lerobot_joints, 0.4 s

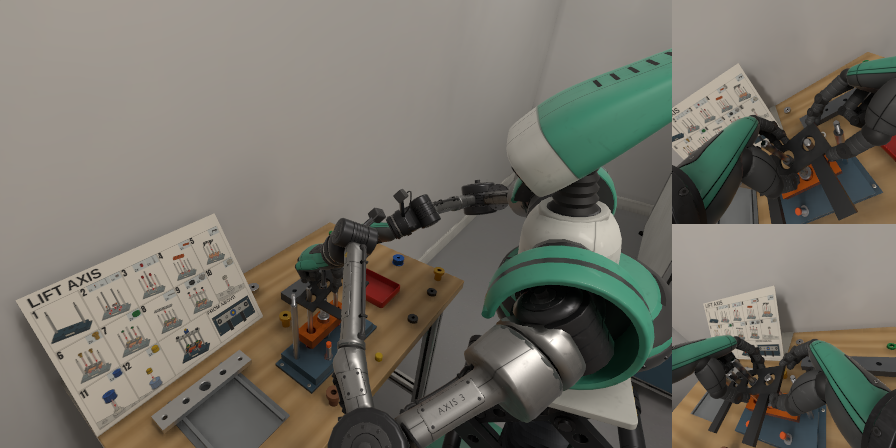R joints 58 45 -62 134 24 -63 116, 461 32 965, 17 78 -60, 97 -23 -3, 46, tips 16 23 126, 22 82 127, 6 86 125, -10 40 66, -21 39 59. L joints 63 51 -48 127 52 -83 55, 480 101 952, -1 -16 -99, -98 18 -2, 45, tips 15 -17 124, 23 -76 125, 7 -77 126, -10 -42 56, -22 -42 51. Torso joints 212. Base. Camera 160 678 1498, 39 -77 -51, -89 -46 1
{"right_j1.pos": 58.4, "right_j2.pos": 45.3, "right_j3.pos": -61.7, "right_j4.pos": 134.4, "right_j5.pos": 24.5, "right_j6.pos": -63.4, "right_j7.pos": 116.4, "right_grip.pos": 48, "right_thumb_x.pos": 15.9, "right_thumb_y.pos": 23.1, "right_thumb_z.pos": 125.8, "right_index_x.pos": 21.9, "right_index_y.pos": 82.2, "right_index_z.pos": 127.1, "right_middle_x.pos": 6.2, "right_middle_y.pos": 86.3, "right_middle_z.pos": 125.3, "right_ring_x.pos": -9.9, "right_ring_y.pos": 40.4, "right_ring_z.pos": 66.0, "right_little_x.pos": -21.3, "right_little_y.pos": 38.8, "right_little_z.pos": 59.3, "left_j1.pos": 62.6, "left_j2.pos": 50.7, "left_j3.pos": -48.3, "left_j4.pos": 127.5, "left_j5.pos": 51.9, "left_j6.pos": -82.8, "left_j7.pos": 54.8, "left_grip.pos": 46, "left_thumb_x.pos": 15.4, "left_thumb_y.pos": -16.9, "left_thumb_z.pos": 124.3, "left_index_x.pos": 23.2, "left_index_y.pos": -76.5, "left_index_z.pos": 125.2, "left_middle_x.pos": 6.6, "left_middle_y.pos": -76.5, "left_middle_z.pos": 125.5, "left_ring_x.pos": -10.0, "left_ring_y.pos": -42.3, "left_ring_z.pos": 55.9, "left_little_x.pos": -22.0, "left_little_y.pos": -41.6, "left_little_z.pos": 50.8, "t1.pos": 211.7, "forward.pos": 0.0, "left.pos": 0.0, "turn_left.pos": 0.0}

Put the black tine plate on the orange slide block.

{"right_j1.pos": 59.0, "right_j2.pos": 45.1, "right_j3.pos": -61.2, "right_j4.pos": 134.6, "right_j5.pos": 25.2, "right_j6.pos": -64.1, "right_j7.pos": 116.2, "right_grip.pos": 33, "right_thumb_x.pos": 19.4, "right_thumb_y.pos": 43.7, "right_thumb_z.pos": 121.3, "right_index_x.pos": 21.0, "right_index_y.pos": 66.3, "right_index_z.pos": 125.6, "right_middle_x.pos": 5.9, "right_middle_y.pos": 86.6, "right_middle_z.pos": 125.3, "right_ring_x.pos": -10.1, "right_ring_y.pos": 40.8, "right_ring_z.pos": 65.1, "right_little_x.pos": -21.1, "right_little_y.pos": 38.6, "right_little_z.pos": 58.8, "left_j1.pos": 61.1, "left_j2.pos": 51.8, "left_j3.pos": -46.8, "left_j4.pos": 127.3, "left_j5.pos": 54.1, "left_j6.pos": -80.3, "left_j7.pos": 54.7, "left_grip.pos": 31, "left_thumb_x.pos": 16.4, "left_thumb_y.pos": -38.0, "left_thumb_z.pos": 120.1, "left_index_x.pos": 22.4, "left_index_y.pos": -64.8, "left_index_z.pos": 123.2, "left_middle_x.pos": 6.4, "left_middle_y.pos": -65.5, "left_middle_z.pos": 122.8, "left_ring_x.pos": -10.5, "left_ring_y.pos": -41.8, "left_ring_z.pos": 56.5, "left_little_x.pos": -21.6, "left_little_y.pos": -41.7, "left_little_z.pos": 51.1, "t1.pos": 211.8, "forward.pos": -0.1, "left.pos": 0.0, "turn_left.pos": 0.0}
